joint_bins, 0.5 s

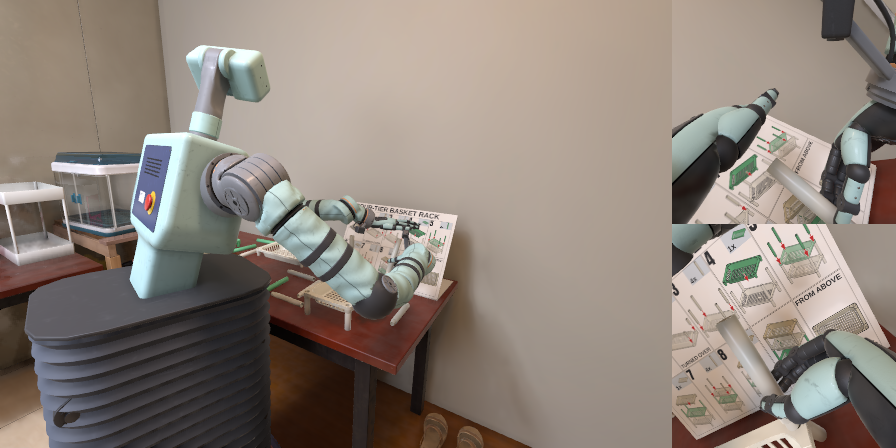R joints 43 39 -23 79 98 -44 60, 642 -142 735, 2 96 -29, 93 -12 -35, 12, tips 13 25 105, 20 49 106, 6 49 106. L joints 77 13 -56 76 23 -59 72, 645 -149 802, 41 -23 -88, -76 44 -47, 24, tips 47 -87 62, 22 -118 84, 3 -129 86. Torso joints 131. Base. Camera -162 -789 1109, 63 74 -24, 76 -65 2

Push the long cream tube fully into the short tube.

130 124 130 120 132 127 118 0 128 128 128 128 128 128 128 128 128 127 127 127 125 125 131 128 74 128 128 128 128 128 128 128 128 128 128 128 128 128
